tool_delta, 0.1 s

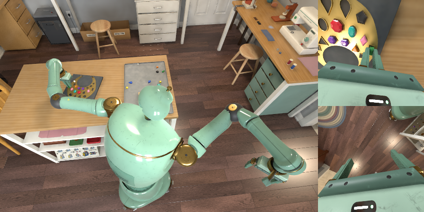R 474 816 157, 0 100 0, -83 0 56, 110. L -680 970 815, 1 100 2, -99 0 12, 11. Base. Camera 1009, 0 84 54, 100 0 0

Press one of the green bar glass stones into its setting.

R500500500 L501500504500500500489 B500500500
